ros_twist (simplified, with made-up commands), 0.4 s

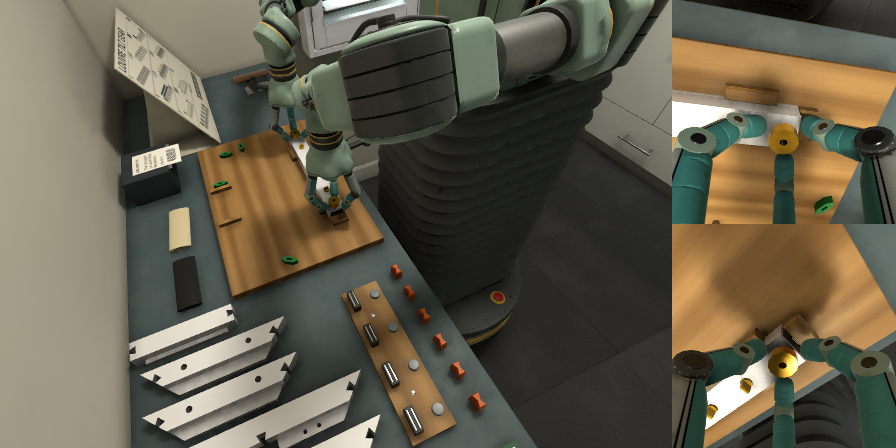R 391 -220 824, 2 0 -100, -95 -31 -2, 34, tips 0 -25 147, 22 12 147, -21 13 146. L 396 49 823, 0 2 -100, -61 79 1, 34, tips 0 25 147, 22 -13 147, -21 -12 147. Base. Camera 558 547 1368, -20 -61 -77, -91 40 -8

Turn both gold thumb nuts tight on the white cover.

right_twist: {linear: {x: 0.000, y: 0.001, z: 0.000}, angular: {x: 0.00, y: 0.01, z: 1.56}}
right_gripper: {position: 0.034}
right_thumb: {thumb_x: 0.000, thumb_y: 0.000, thumb_z: 0.000}
right_index: {index_x: 0.000, index_y: 0.000, index_z: 0.000}
right_middle: {middle_x: 0.000, middle_y: 0.000, middle_z: 0.000}
left_twist: {linear: {x: 0.000, y: -0.002, z: 0.000}, angular: {x: 0.00, y: 0.00, z: 0.09}}
left_gripper: {position: 0.034}
left_thumb: {thumb_x: 0.000, thumb_y: 0.000, thumb_z: 0.000}
left_index: {index_x: 0.000, index_y: 0.000, index_z: 0.000}
left_middle: {middle_x: 0.000, middle_y: 0.000, middle_z: 0.000}
cmd_vel: {linear: {x: 0.000, y: 0.000}, angular: {z: 0.000}}
